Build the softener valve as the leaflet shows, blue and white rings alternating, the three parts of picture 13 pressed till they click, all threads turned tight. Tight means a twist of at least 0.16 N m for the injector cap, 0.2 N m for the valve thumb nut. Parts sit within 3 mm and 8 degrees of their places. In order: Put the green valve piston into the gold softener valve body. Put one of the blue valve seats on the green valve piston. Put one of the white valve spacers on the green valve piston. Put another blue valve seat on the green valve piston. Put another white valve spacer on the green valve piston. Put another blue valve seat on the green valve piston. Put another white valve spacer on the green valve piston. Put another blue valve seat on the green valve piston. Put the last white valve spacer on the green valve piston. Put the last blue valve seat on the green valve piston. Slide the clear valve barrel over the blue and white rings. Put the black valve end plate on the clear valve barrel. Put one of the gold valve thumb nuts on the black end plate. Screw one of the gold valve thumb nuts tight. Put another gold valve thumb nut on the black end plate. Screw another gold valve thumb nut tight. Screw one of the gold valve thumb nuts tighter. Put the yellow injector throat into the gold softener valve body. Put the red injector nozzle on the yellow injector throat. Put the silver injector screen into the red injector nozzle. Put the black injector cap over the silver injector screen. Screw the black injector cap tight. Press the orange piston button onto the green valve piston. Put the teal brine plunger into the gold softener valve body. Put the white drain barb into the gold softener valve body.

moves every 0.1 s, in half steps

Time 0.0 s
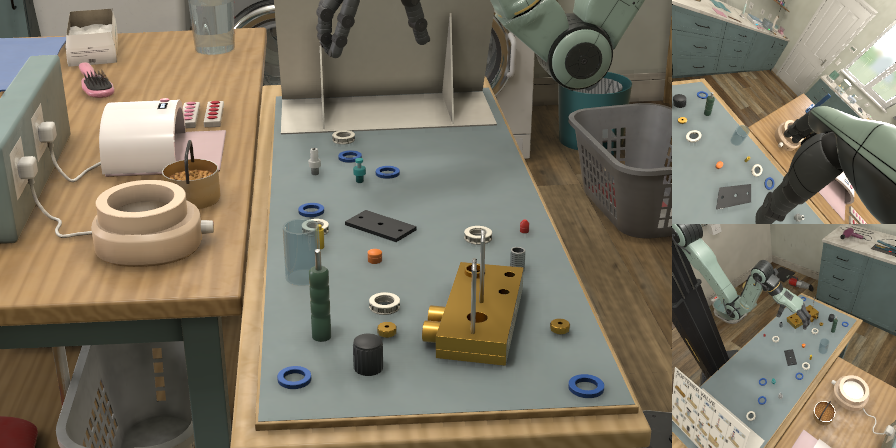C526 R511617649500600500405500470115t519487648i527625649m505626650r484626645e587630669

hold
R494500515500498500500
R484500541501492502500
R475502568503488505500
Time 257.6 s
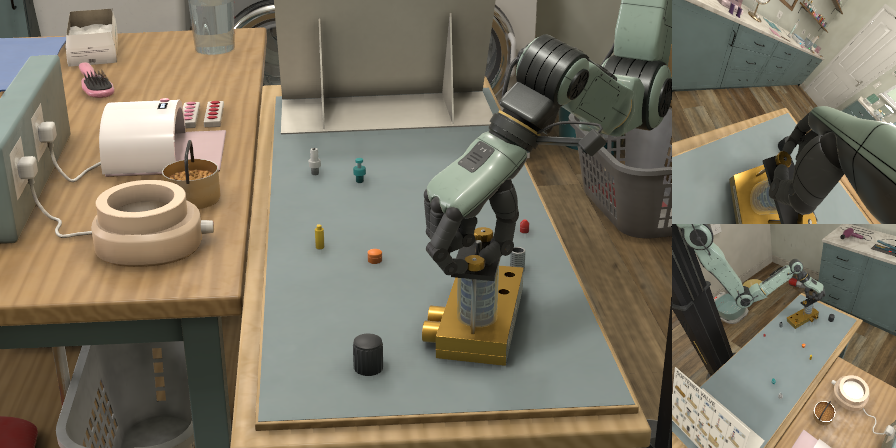C526 R535663557499600502411500454011t523535629i524575631m508554584r486550575e604638642

Rt500497499i501504499
Rt496499500i504502500
Rt490501500i509499500
Rt486503500i512496500
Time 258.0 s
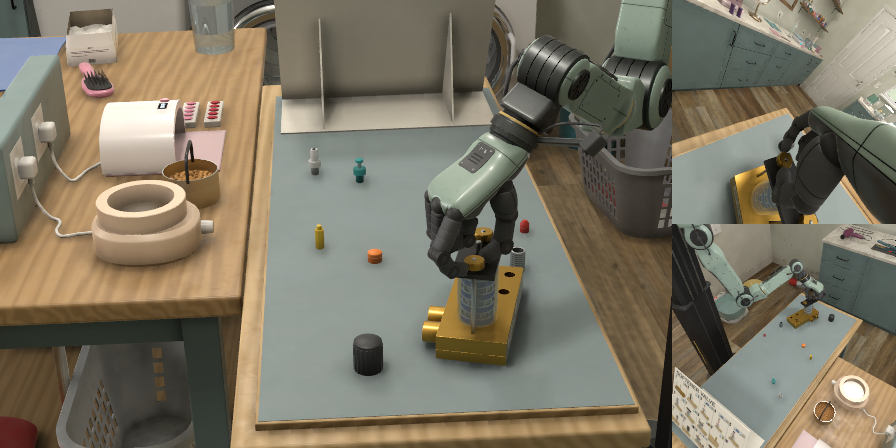C526 R536663557499600502411500454013t516534629i531577631m508554584r486550575e604638641

Rt488504500i510495500
Rt496505500i504494500
Rt503507499i498492499
Rt506509498i495491497
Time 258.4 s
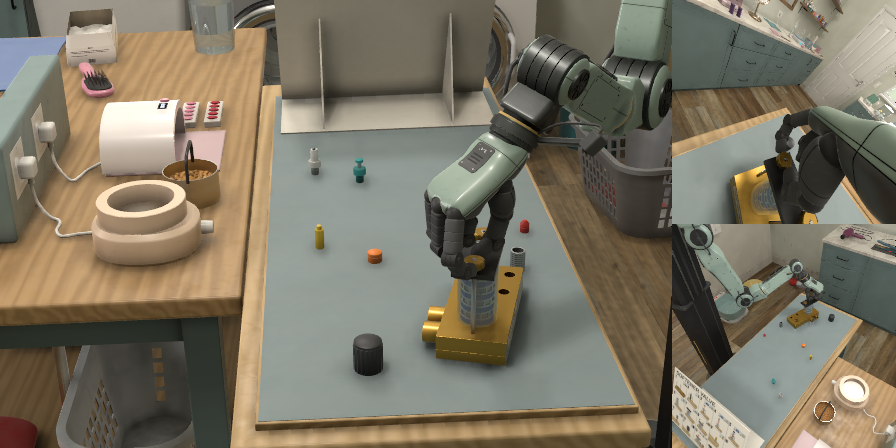C526 R536663557499600502411500454004t509539629i537570631m508554584r486550575e604638641

Rt506506498i495493497
Rt506505498
Rt506505498i495495497
Rt508505498i495495497
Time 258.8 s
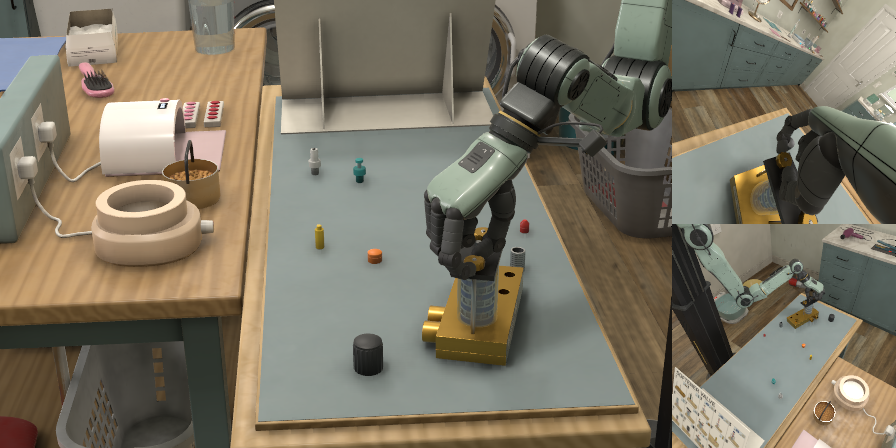C526 R536663557499600502411500454004t511539629i535570631m508554584r486550575e604638641

Rt508504498i494496497
Rt509505497i494495497
Rt509506497i494495497
Rt509506497i496494497
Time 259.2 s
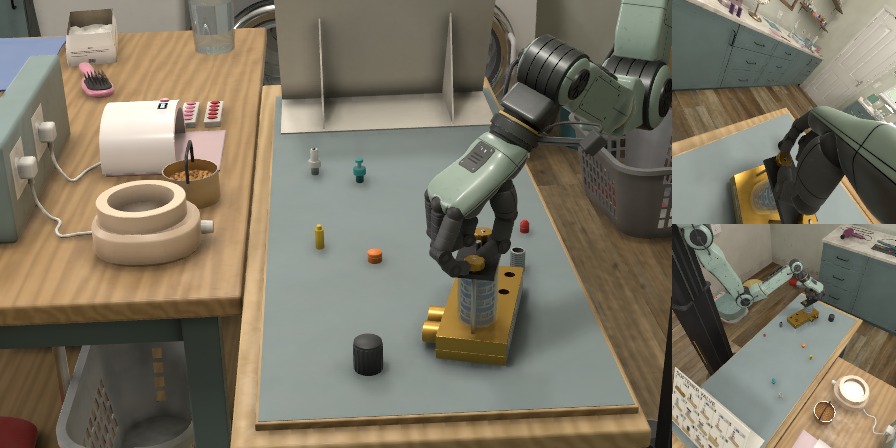C526 R536663557499600502411500454008t519536630i527574632m508554584r486550575e604638641

Ri497493497
Rt503499499i498500499
Rt502498499i499503499
Rt501497499i500504499
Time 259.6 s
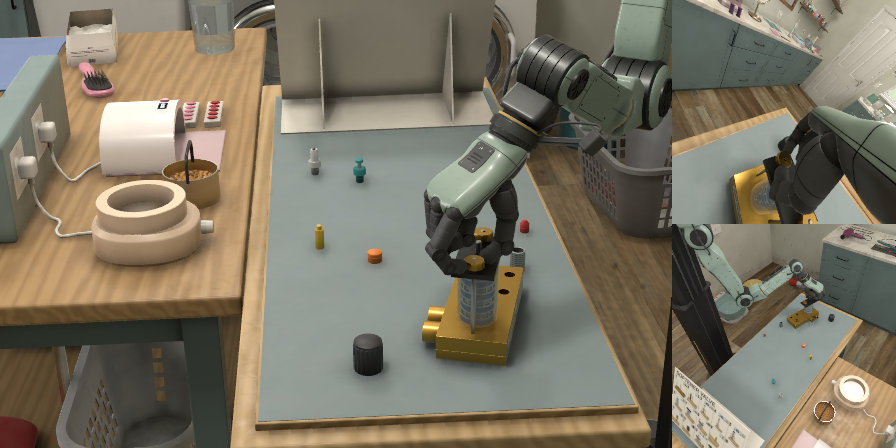C526 R536664557499600502411500454012t523534629i524576631m508554584r486550575e604638642

Rt499498500i503503500
Rt493500500i508500500
Rt488502500i512497500
Rt487504500i511495500
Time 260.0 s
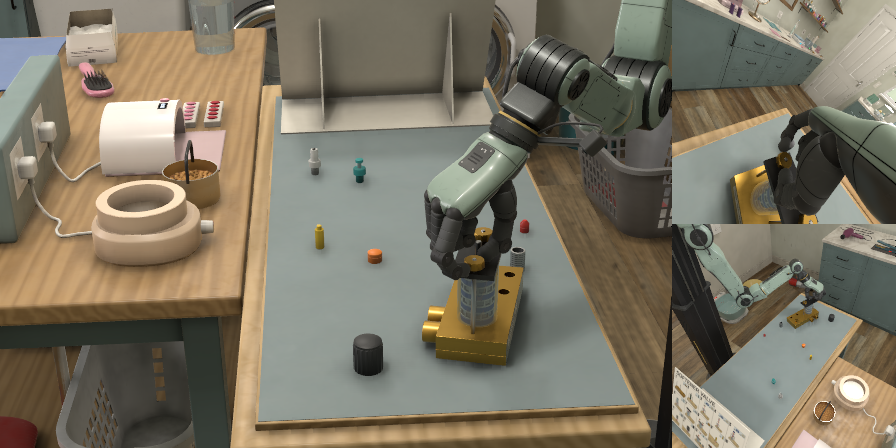C526 R536663557499600502411500454012t513534629i534576631m508554584r486550575e604638641

Rt492505500i506494500
Rt499507499i500493499
Rt505509498i496491497
Rt506509498i495492497
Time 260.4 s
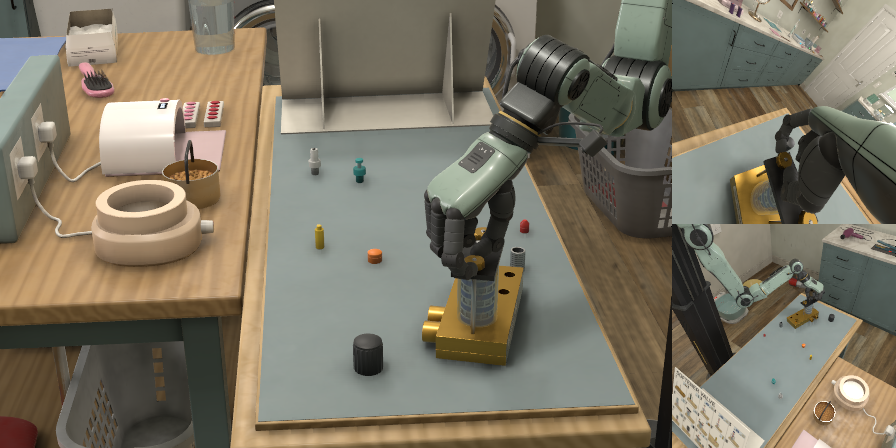C526 R536664557499600502411500454002t510540629i537569630m508554584r486550575e604638641

Rt506505499i495494498
Rt507504499i495495498
Rt508504498i495495497
Rt508504497i495495496
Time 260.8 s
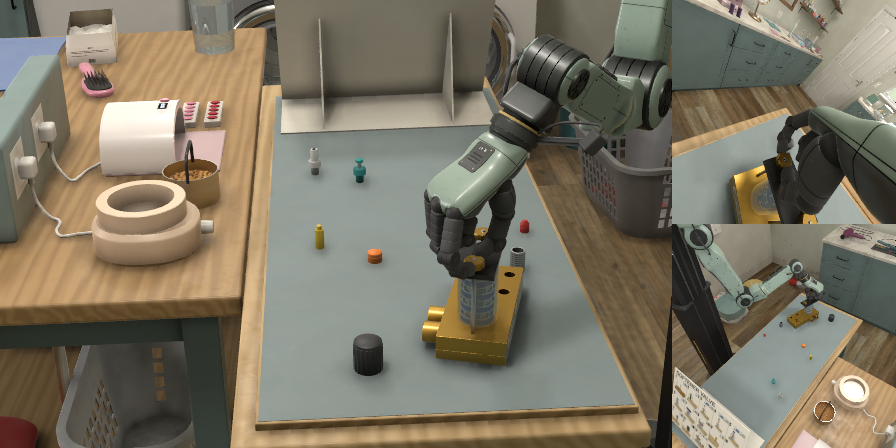C526 R535663557499600502411500454005t513538630i534571631m508554584r486550575e604638641

Rt508505497i494495497
Rt509505497i494495497
Rt509506497i495494497
Rt508506497i496493497
